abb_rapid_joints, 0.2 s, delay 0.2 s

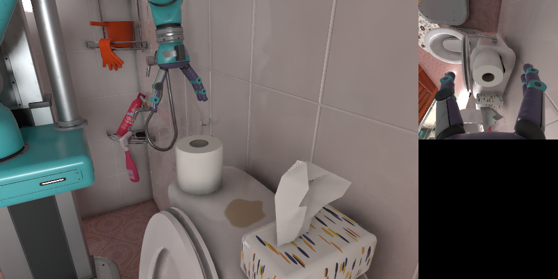R joints -77 25 92 -28 69 -35, 185 400 965, 15 3 -99, -13 99 1, 106, tips 0 -63 122, 10 62 123, -10 62 123. Torso joints 514. Camera 765 187 1130, -82 41 -39, 45 89 -1
MoveAbsJ [-76.9,25.0,92.4,-28.4,69.5,-35.3], vmax, fine, tool0;
g_MoveTo 105.9;
Set_thumb [0.0,-63.5,122.3];
Set_index [9.7,62.4,123.3];
Set_middle [-9.7,62.4,123.3];
Set_torso [513.7];

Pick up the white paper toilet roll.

MoveAbsJ [-69.9,30.9,91.0,-32.3,59.2,-39.0], vmax, fine, tool0;
